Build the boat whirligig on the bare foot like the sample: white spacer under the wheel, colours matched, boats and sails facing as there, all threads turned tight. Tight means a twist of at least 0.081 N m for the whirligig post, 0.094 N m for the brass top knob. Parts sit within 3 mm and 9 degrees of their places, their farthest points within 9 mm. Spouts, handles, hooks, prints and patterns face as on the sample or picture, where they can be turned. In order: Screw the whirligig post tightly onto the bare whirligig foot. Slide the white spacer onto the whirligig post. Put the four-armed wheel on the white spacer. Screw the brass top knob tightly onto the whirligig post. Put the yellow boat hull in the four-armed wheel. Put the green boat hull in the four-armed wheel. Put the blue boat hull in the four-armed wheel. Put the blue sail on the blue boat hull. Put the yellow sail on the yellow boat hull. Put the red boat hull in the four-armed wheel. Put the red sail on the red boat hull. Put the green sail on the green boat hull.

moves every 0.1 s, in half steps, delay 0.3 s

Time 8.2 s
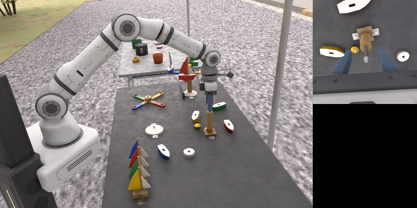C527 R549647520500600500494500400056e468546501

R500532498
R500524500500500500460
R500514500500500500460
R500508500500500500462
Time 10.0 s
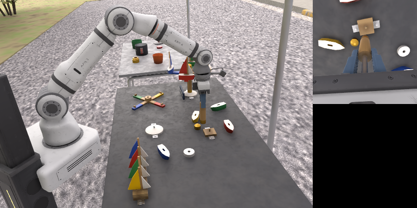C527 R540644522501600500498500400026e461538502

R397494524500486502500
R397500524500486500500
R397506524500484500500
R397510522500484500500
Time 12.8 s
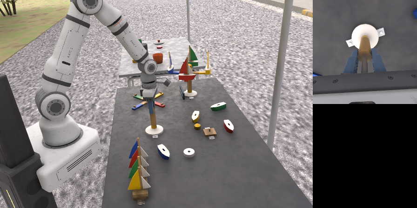C527 R484655536501600501471501404026e436521509

R500502498500626500500
R500502498500626500500
R500502498500626500500
R500502498500626500500
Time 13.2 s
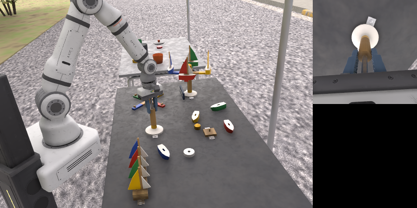C527 R484656536501600500407502463026e436521509

R500502498500626500500
R500502498500626500500
R500502498500626500500
R500502498500626500500
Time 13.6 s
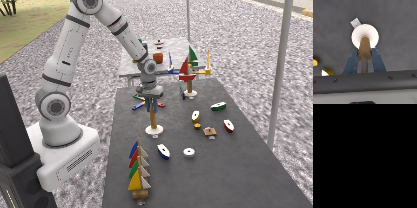C527 R484656536501600500413501549026e436521509

R500502498500626500500
R500502498500626500500
R500502498500626500500
R500502498500626500500
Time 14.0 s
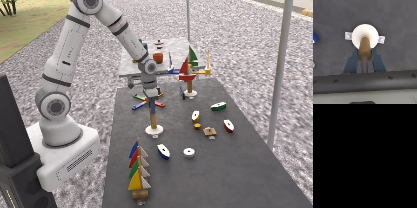C527 R484656536501600500483501599026e436521509

R500502498500626500500
R500502498500626500500
R500502500500626500500
R500502500500626500500
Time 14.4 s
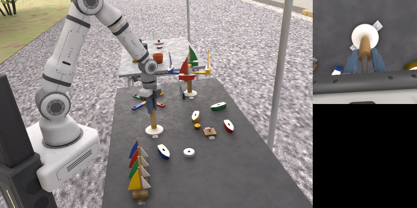C527 R484656536500600500566500575026e436522509

R500502500500626500500
R500502500500626500500
R500502500500618500510
R500502500500576500500
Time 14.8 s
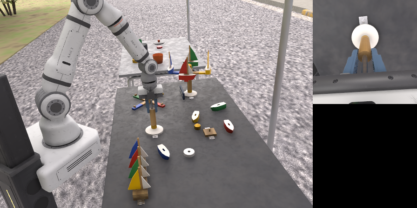C527 R484656536500600500600500495026e436522509

R500502498500530500500
hold
hold
hold
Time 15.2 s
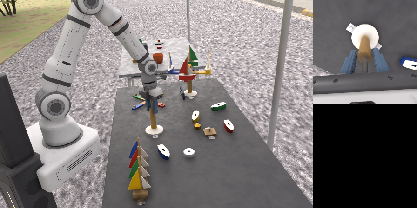C527 R484656536500600501569500428036e436522509

R500500500500450500500
R500498500500400500500
R500498500500378500500
R500500500500376500500
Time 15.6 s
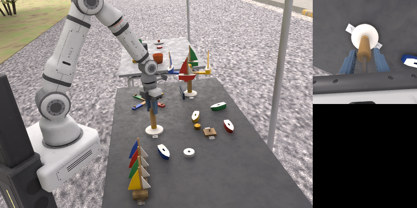C527 R484656536500600501567500426036e436522509

R500500500500376500500
R500500500500376500500
R500498500500376500500
R500500500500374500500
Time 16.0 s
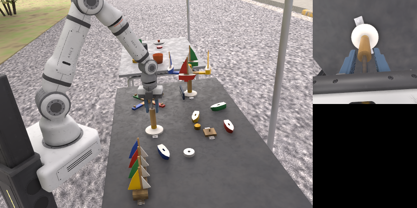C527 R484656536500600500600500495036e436522509

R500500500500374500500
R500500500500376500500
R500498500500376500500
R500498500500376500500
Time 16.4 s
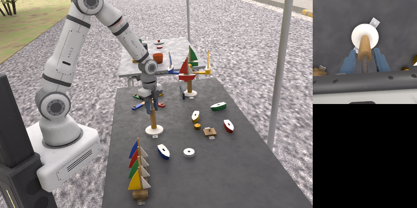C527 R484656536501600500566500575036e436522509

R500500500500376500500
R500500500500376500500
R500500500500374500500
R500500500500374500500
